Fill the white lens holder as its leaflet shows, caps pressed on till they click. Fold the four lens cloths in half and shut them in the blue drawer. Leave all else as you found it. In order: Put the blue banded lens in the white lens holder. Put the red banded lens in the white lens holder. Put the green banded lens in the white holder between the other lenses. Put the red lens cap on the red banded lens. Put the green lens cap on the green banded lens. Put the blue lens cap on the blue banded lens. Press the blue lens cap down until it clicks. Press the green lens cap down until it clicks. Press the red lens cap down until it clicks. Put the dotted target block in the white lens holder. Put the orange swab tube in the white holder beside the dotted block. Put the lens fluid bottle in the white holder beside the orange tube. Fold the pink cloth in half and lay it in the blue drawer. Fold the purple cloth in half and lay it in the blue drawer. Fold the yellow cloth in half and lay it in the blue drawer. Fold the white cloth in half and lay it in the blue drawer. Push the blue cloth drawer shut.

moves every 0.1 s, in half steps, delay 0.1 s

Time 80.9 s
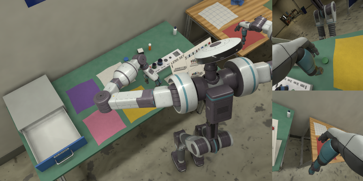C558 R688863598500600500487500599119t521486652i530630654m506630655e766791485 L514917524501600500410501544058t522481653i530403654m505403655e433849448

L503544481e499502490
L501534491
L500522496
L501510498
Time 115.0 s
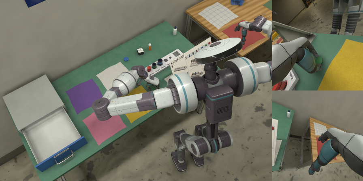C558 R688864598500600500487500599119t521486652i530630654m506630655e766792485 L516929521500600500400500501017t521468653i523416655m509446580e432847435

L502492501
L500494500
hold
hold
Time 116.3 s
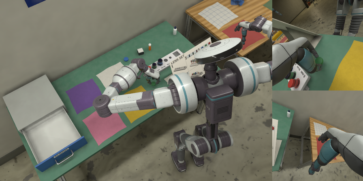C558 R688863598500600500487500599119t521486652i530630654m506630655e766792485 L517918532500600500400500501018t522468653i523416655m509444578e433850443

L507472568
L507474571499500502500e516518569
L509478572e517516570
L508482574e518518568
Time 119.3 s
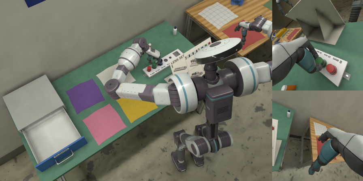C558 R688864598500600500487500599119t521486652i530630654m506630655e766792485 L521914577500600500400500501018t522468653i523416655m509444578e447864482

L500506500
L502506501
L500500500
hold
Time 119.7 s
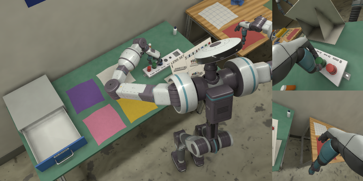C558 R688863598500600500487500599119t521486652i530630654m506630655e766792485 L521915577500600500400500501018t521468653i523416655m509444578e447864482

hold
hold
hold
hold
Lt500493498i501506499
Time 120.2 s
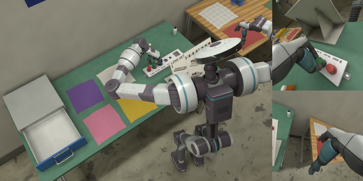C558 R688864598500600500487500599119t521486652i530630654m506630655e766792485 L521915577500600500400500501018t521468653i523416655m509444578e447864482

Lt500497499i500503499
Lt500501500i500501500
Li500499500
Lt500501500
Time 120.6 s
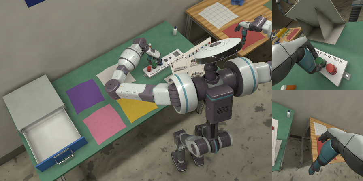C558 R688864598500600500487500599119t521486652i530630654m506630655e766792485 L521915577500600500400500501019t521469653i523415655m509444578e447864482

Lt500501500i500499500
Lt500502500i500498500
Lt500506500i499494500m500500502
Lm500501507
Li499497500m500502509
Lm500502509
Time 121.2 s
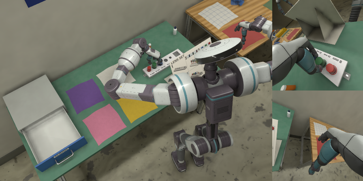C558 R688864598500600500487500599119t521486652i530630654m506630655e766792485 L521915577500600500400500501027t521474653i522409655m509445581e447864482

L500492500m500500507
L500482500m500499505
L500474500m500500503
L501474498m500500502
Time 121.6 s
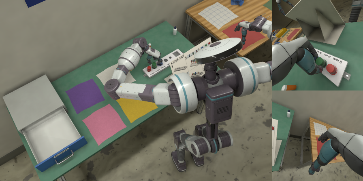C558 R688864598500600500487500599119t521486652i530630654m506630655e766792485 L521913577500600500400500501028t521476653i522409655m509446591e447864482

L501480498
L500490500
hold
hold
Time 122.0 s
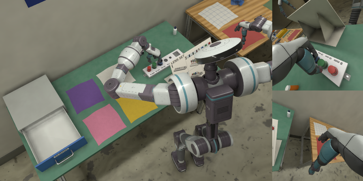C558 R688864598500600500487500599119t521486652i530630654m506630655e766792485 L521909577500600500400500501028t521476653i522409655m509446593e446862483

L499500502
L493500503t500503500i499496500
L484498506t500506500i499494500
L466494512500496500500i500495500
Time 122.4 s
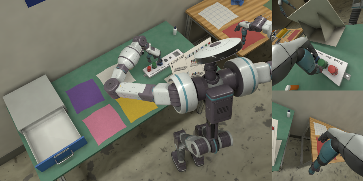C558 R688864598500600500487500599119t521486652i530630654m506630655e766792485 L520909578500600500400500501029t521476653i522408655m509446593e446862483

L451492518500494500500
L436494523499492502500
L430496529499492502500
L426498531500490500500
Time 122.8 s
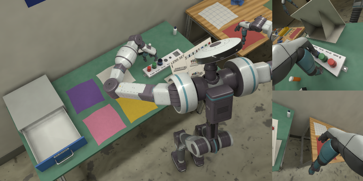C558 R688863598500600500487500599119t521486652i530630654m506630655e766792485 L511908581500600500400500497037t521481653i522403655m509446593e445861482

L426502534502490501500e494486501
L425506536501492503500e497486508
L425508536499492502500e501490513
L427512537500492500500
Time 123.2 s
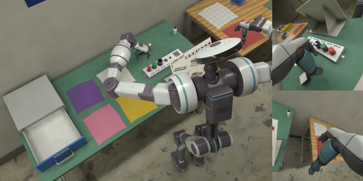C558 R688863598500600500487500599119t521486652i530630654m506630655e766792485 L495908588500600500400500491037t521481653i522403655m509446593e445858483

L426514538502490501500
L427518537502490501500
L428520535501492503500
L433522535501492503500
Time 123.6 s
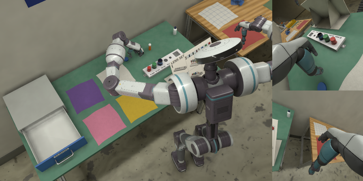C558 R688863598500600500487500599119t521486652i530630654m506630655e766792485 L480911596501600500401501484037t521481653i522403655m509446593e446858486

L435524535501492503500
L440530531502492501500
L445536527502492501500
L458544518501494503500e513502520
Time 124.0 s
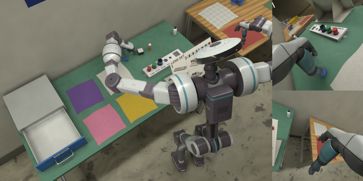C558 R688864598500600500487500599119t521486652i530630654m506630655e766792485 L466916602501600500402500479037t521481653i522403655m509446593e449859492

L475548513501496503500e513506517
L489540507e509508508
L496528502
L500512500
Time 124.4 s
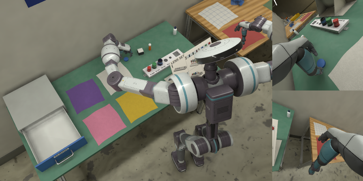C558 R688864598500600500487500599119t521486652i530630654m506630655e766792485 L460926605500600500403500475037t521481653i522403655m509446593e452860496

hold
hold
L500502500
hold
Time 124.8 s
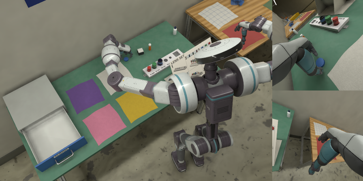C558 R688863598500600500487500599119t521486652i530630654m506630655e766792485 L460927605500600500403500475037t521481653i522403655m509446593e452860496

L499502502
L497504501
L497504501
L497506501
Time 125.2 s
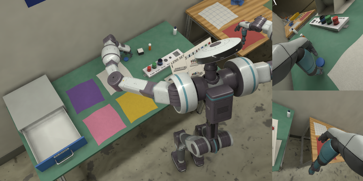C558 R688864598500600500487500599119t521486652i530630654m506630655e766792485 L459928605499600500403500475037t521481653i522403655m509446593e453861496

L499504502498498499500
L500506500
L500506500500500500500
L498506499
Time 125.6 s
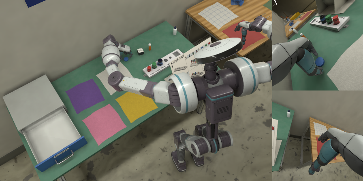C558 R688864598500600500487500599119t521486652i530630654m506630655e766792485 L459929606500600499403500475037t521481653i522403655m509446593e453861497

L500506500
L500506500
L500506500
L500504500
